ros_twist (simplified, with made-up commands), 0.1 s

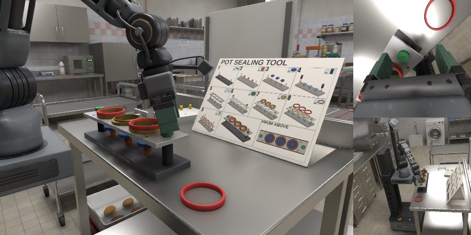R 333 -341 139, 17 -14 -98, -63 -77 0, 94. Base. Camera 24 -754 273, 60 76 -24, 78 -62 -1

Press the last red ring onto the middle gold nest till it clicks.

twist: {linear: {x: -0.028, y: -0.195, z: -0.069}, angular: {x: 0.27, y: 0.29, z: -0.33}}
gripper: {position: 0.094}
cmd_vel: {linear: {x: 0.000, y: 0.000}, angular: {z: 0.00}}
